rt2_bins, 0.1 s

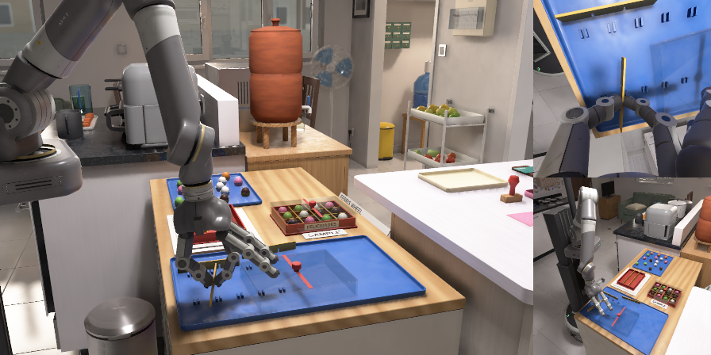R 342 -373 55, 9 -5 -99, 87 -48 11, 0, tips 0 -11 173, 30 125 157, 0 10 176, -30 125 157. Base. Camera -8 -1214 535, 47 83 -29, 87 -50 -1

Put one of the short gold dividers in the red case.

0 132 140 133 127 127 142 255 128 128 128 128 128 128 128 128 128 128 128 128 128 128 128
